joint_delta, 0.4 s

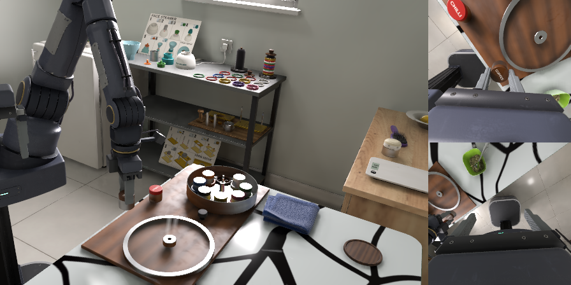R joints -27 39 21 73 -27 86 52, 443 44 328, 0 0 -100, 0 -100 0, 110. L joints 1 18 -22 121 -20 36 -101, 349 331 118, 0 0 -100, 100 -9 0, 39. Torso joints 494. Base. Camera 1133 45 655, -75 52 -42, 53 84 9

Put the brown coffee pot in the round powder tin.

L685491482412575528232495 B500500500
